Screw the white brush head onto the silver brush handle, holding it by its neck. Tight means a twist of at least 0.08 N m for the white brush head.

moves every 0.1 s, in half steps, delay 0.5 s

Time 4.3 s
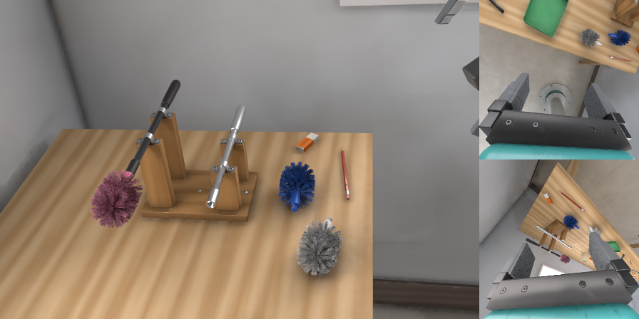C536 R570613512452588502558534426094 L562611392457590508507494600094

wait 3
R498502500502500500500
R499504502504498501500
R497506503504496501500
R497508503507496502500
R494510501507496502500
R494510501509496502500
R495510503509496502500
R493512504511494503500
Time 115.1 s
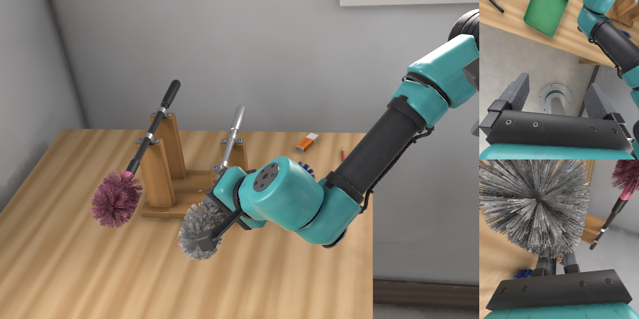C536 R472665448438550560444418510015 L562611392457590508507494600094

R498498500499500494500
R500498500497500478500
R500496502492500461500
R501496504490500443500
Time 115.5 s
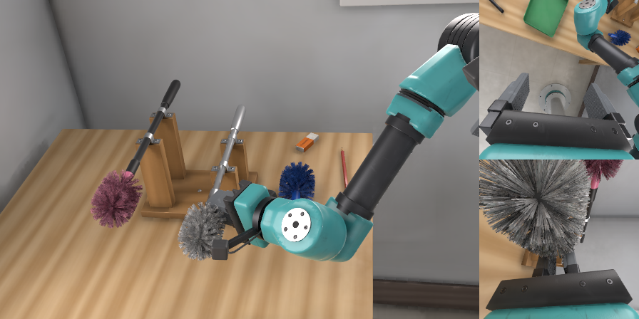C536 R472666448424518562480402503015 L562611392457590508507494600094

R498496500488500437500
R498496499489500441500
R500498498489500447500
R499500496492500461500
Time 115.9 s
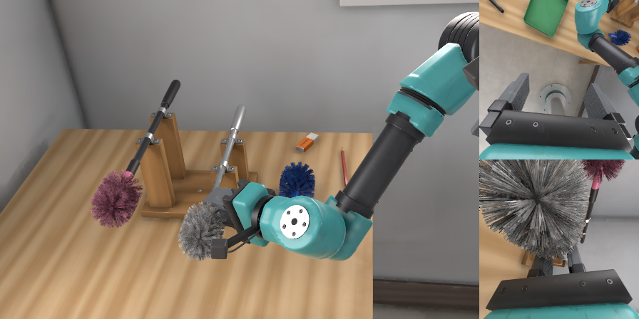C536 R472666448426525562472404505025 L562611392457590508507494600094

R499502496496500476475
hold
R500498500500500502500
R500500502503500512500
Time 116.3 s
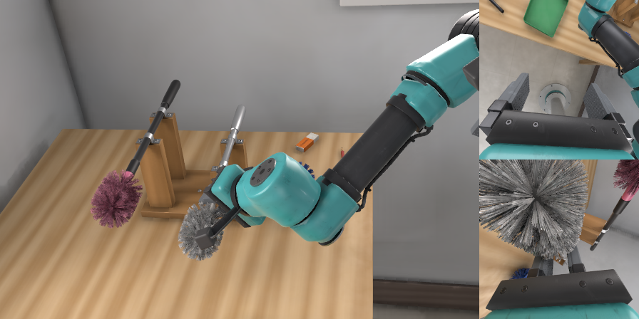C536 R472665449445560558433427512025 L562611392457590508507494600094

R500500502506500525500
R500500502508502541500
R500502502509502553500
R501502504511500561500
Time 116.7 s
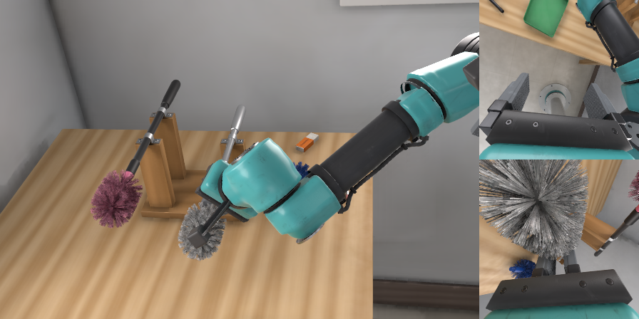C536 R472665448454569556423437514015 L562611392457590508507494600094

R500502502511500561500
R500502502509500551500
R500502502505500538500
R500500502503500520500
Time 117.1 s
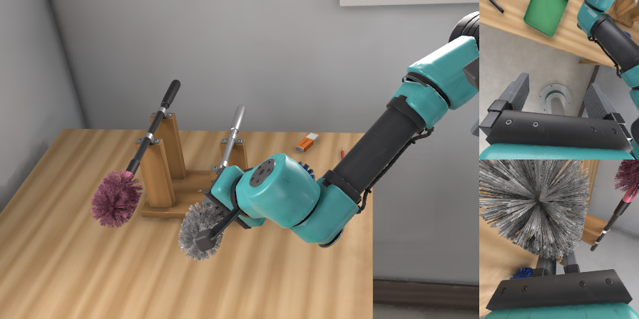C536 R472665448440553559440421511015 L562611392457590508507494600094

hold
hold
R500498502500500500510
R500498502500500498500
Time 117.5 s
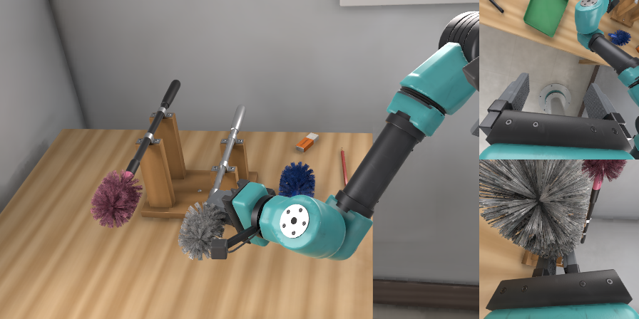C536 R472666448423518562480402503015 L562611392457590508507494600094

R500498502497500486500
R500498500495500470500
R500496500492502452500
R500498502489502439500
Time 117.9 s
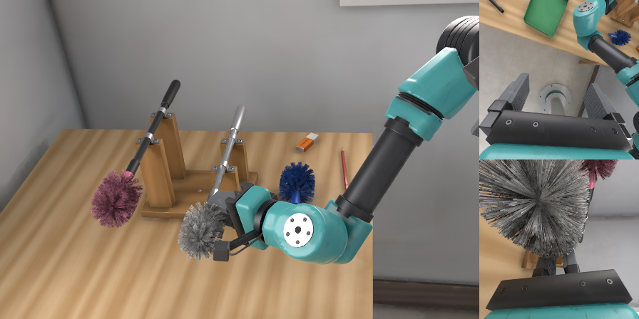C536 R472666448423516562482402503015 L562611392457590508507494600094

R498496499487500437500
R498496499487500441500
R499498496491500455500
R499500496495500470475
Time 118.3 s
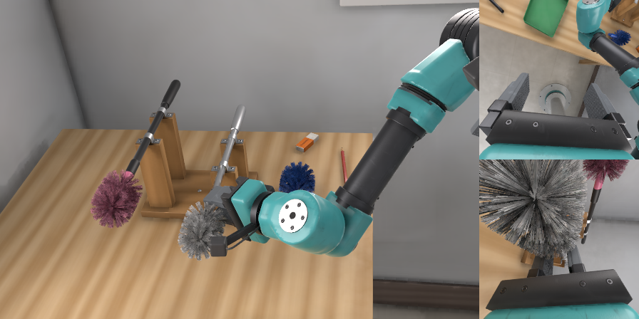C536 R472666448429534561461408507025 L562611392457590508507494600094

R500502498498500484500
hold
R500500500502500508500
R500500500504500517500
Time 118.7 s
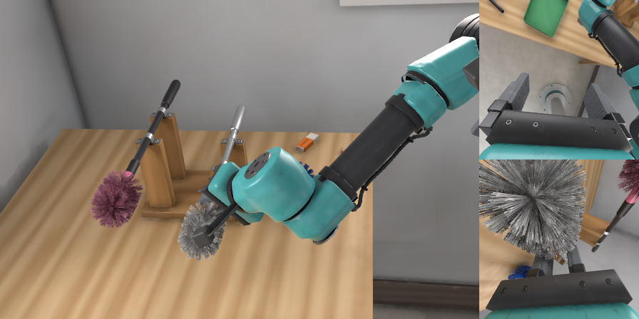C536 R472665448448563557430430513025 L563611392457590508506494600094

R500500502506500533500
R500502502511500551500
R500502502511500561500
R500502502512500565500
